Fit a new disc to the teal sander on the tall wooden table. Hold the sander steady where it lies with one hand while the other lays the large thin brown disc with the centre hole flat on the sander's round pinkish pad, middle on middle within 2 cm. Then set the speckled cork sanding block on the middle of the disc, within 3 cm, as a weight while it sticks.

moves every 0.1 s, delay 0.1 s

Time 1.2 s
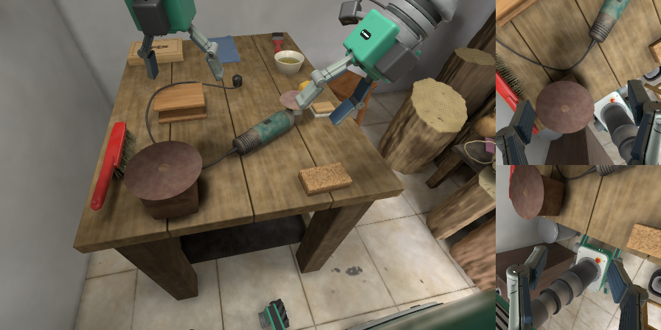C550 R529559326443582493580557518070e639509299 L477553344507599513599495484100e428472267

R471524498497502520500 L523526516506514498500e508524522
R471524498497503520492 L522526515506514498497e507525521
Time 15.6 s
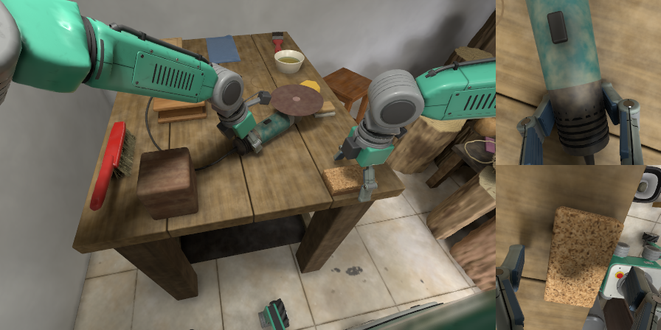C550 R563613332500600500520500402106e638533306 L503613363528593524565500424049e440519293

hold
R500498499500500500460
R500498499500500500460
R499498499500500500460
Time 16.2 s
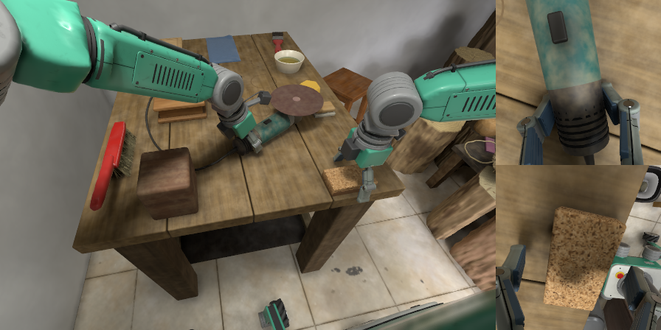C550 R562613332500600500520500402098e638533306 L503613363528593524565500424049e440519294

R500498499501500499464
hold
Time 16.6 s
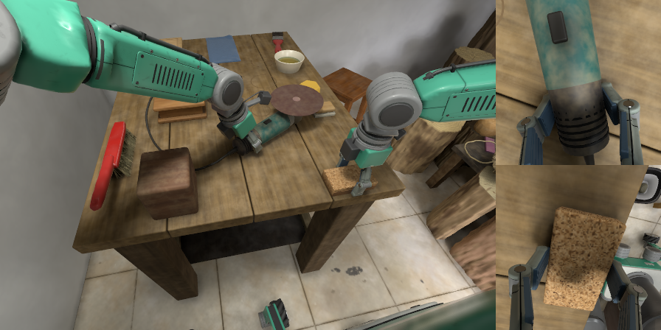C550 R563613332501600500520500402065e638532306 L503613363528593524565500424049e440519294

R500499499
R500497499
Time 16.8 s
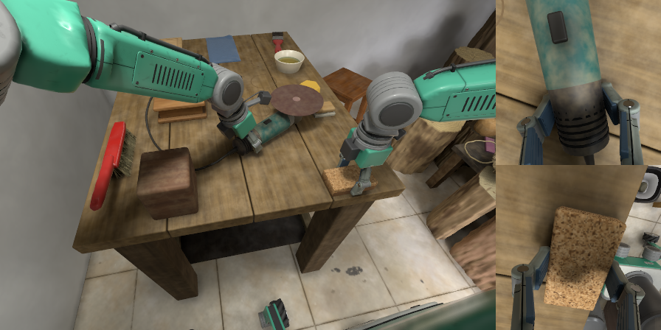C550 R562613332500600500520500402060e638532306 L503613363528593524565500424049e440519294

R500489499
R499478499
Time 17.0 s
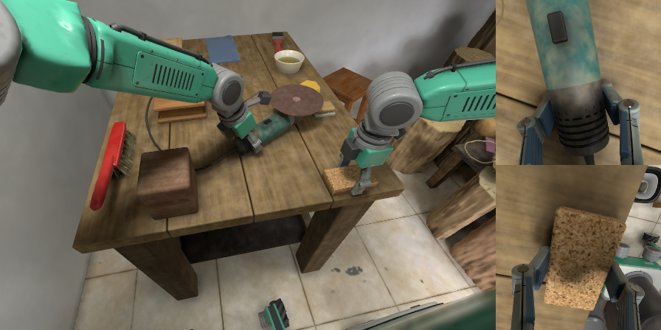C550 R563612332500600500520500402060e638532306 L503613363528593524565500424049e440519294

R498467501e503494496
R497461503e502492497
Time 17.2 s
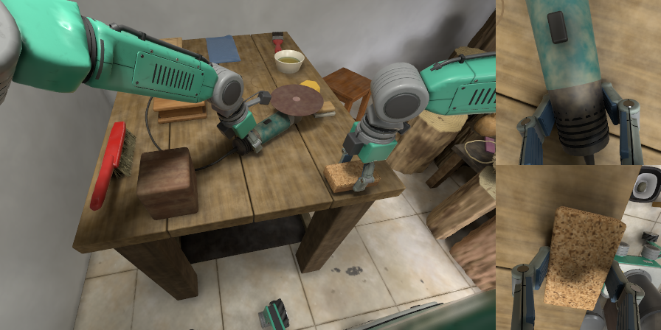C550 R562607332500600500520500402060e639531305 L503613363528593524565500424049e440519294

R495460509e496489502
R492462514e493487506
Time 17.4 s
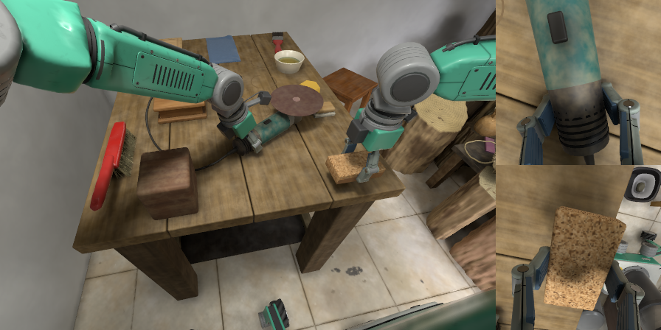C550 R562599334500600500520500402060e640530304 L503613363528593524565500424049e440519294

R491469516
R492477514
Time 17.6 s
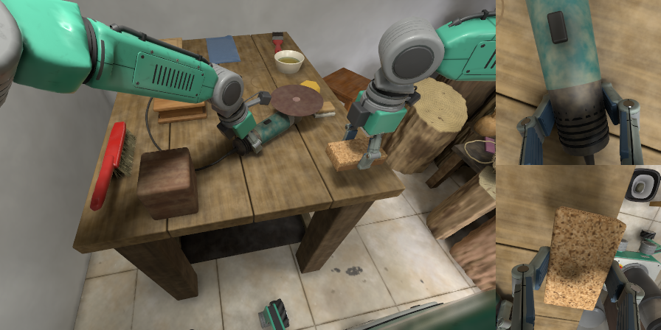C550 R560591338500600500520500402060e637526306 L503613363528593524565500424049e440520294

R496488508
R498494503
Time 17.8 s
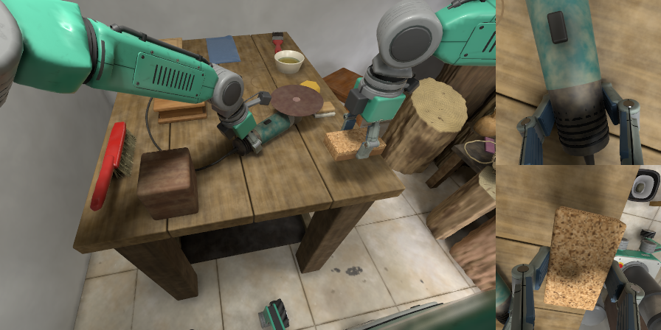C550 R559589340500600500520500402060e636525307 L503613363528593524565500424049e440520294

hold
hold
R494498511
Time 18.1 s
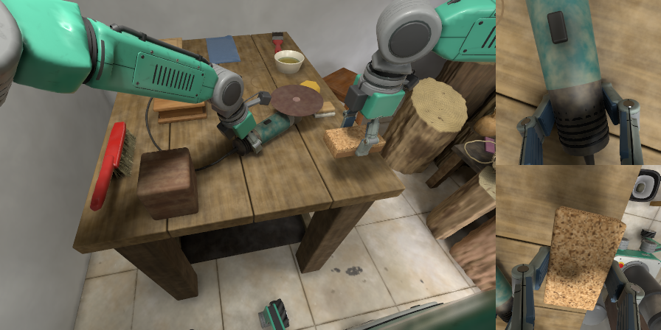C550 R559588340500600500520500402060e636524307 L503613363528593524565500424049e440520294

R488497526
R481497540
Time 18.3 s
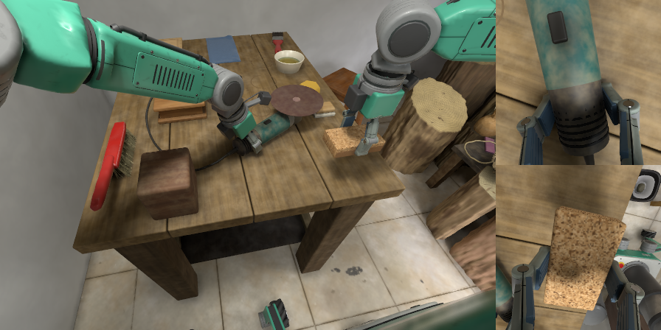C550 R558588342500600500520500402060e635524308 L503613363528593524565500424049e440520294

R478496546e467498526
R477496550e465501526
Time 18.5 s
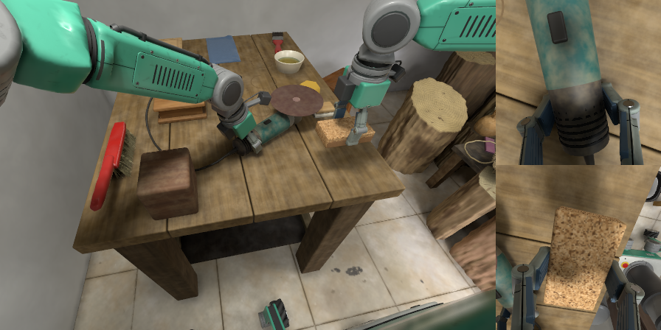C550 R554588353500600499520499402060e626522316 L503613363528593524565500424049e440520293

R477496551e462500525
R477496551e459500524
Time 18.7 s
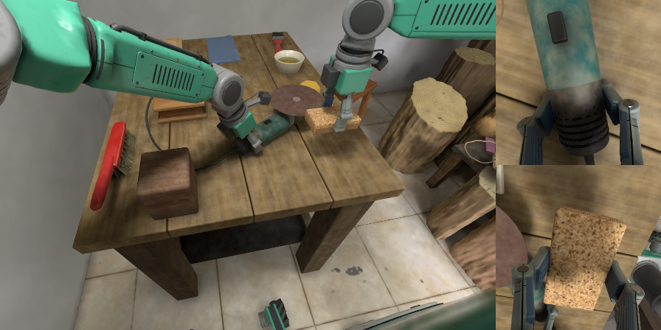C550 R550587361501600499520499402060e622522318 L503613363528593524565500424049e440519293

R477496550e458502522
R478498549e456506521
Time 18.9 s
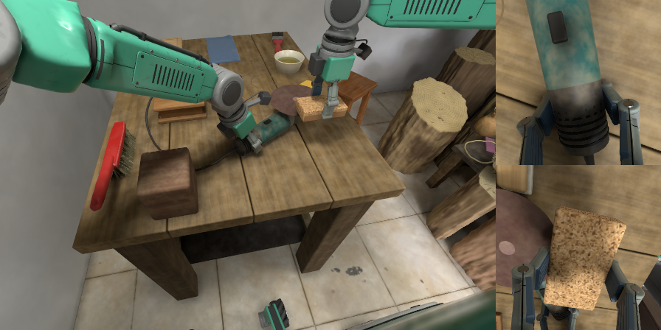C550 R546587371500600499520499402060e614521323 L503613363528593524565500424049e440519293

R479501545
R485508531
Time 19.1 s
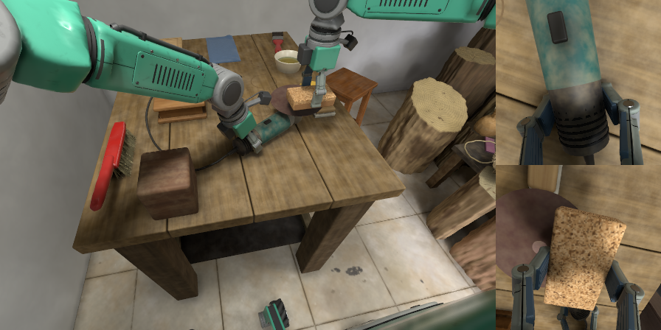C550 R541587382500600499520499402060e605522327 L503613363528593524565500424049e440519293

R491513517
R497514506
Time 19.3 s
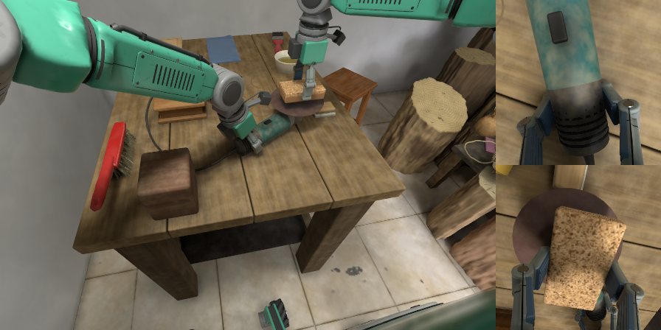C550 R538588389500600499520499402060e598523330 L503613363528593524565500424049e440519293

R499510501
R500505499
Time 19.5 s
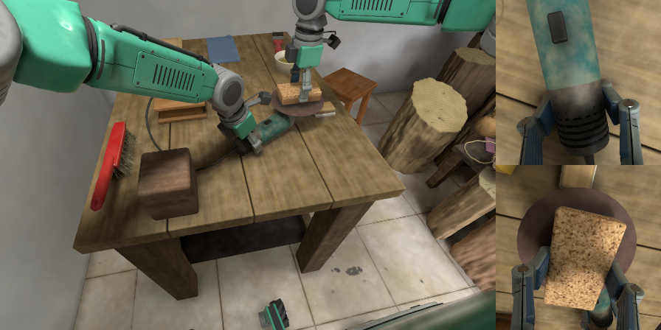C550 R537593392500600500520500402060e596525331 L503613363528593524565500424049e440519293

hold
hold
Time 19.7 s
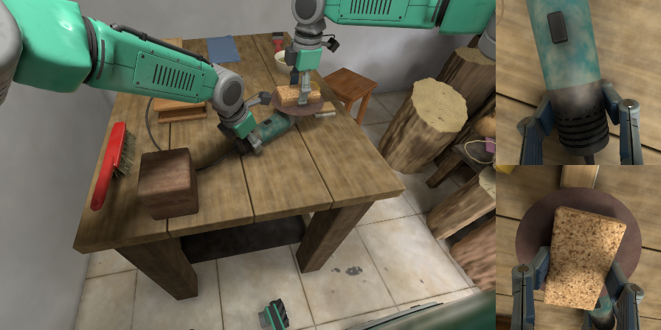C550 R537593392500600500520500402060e596525331 L503613363528593524565500424049e440519293

R500500498500500500526 L499498498500500500531
hold
